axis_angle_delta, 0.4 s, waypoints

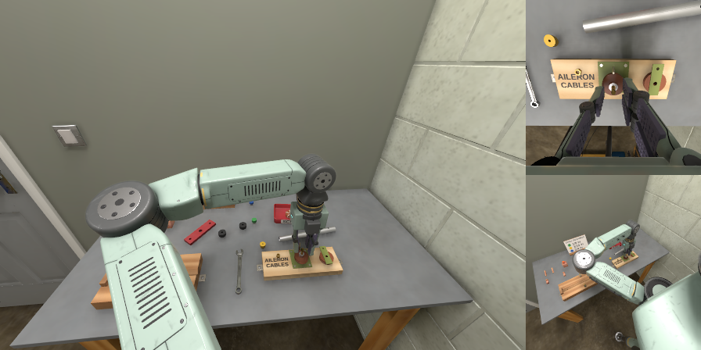R 613 -116 89, 0 0 -100, 9 -100 0, 27. Base. Camera 246 0 548, 86 0 -51, 0 -100 0

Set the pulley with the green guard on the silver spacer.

position: 0.4 -5.7 1.2; rotation: 0.25 0.97 0.05 0.1; gripper: 5.7
